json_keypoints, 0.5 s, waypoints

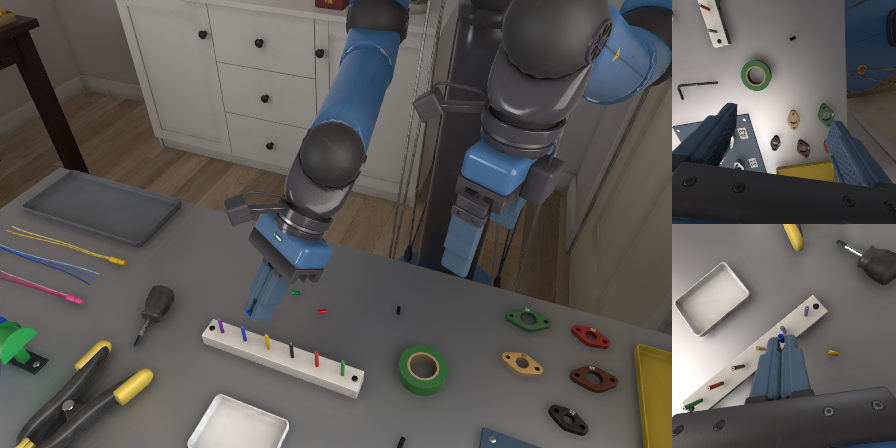R 500 -297 68, 42 -34 -84, -63 -77 0, 5. L 458 -43 207, 1 -4 -100, -86 51 -3, 94. Camera 854 -123 557, -73 -15 -67, -21 98 0
{"right": {"points": [449.6, -255.9, 168.4, 508.4, -287.4, 67.9, 492.5, -306.8, 67.8]}, "left": {"points": [456.7, -38.2, 326.5, 408.8, -13.4, 205.1, 506.7, -71.7, 208.1]}}

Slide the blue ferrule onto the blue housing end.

{"right": {"points": [457.1, -262.0, 165.7, 513.9, -295.8, 65.0, 501.2, -311.2, 65.0]}, "left": {"points": [456.6, -38.2, 326.7, 408.7, -13.4, 205.3, 506.6, -71.6, 208.3]}}
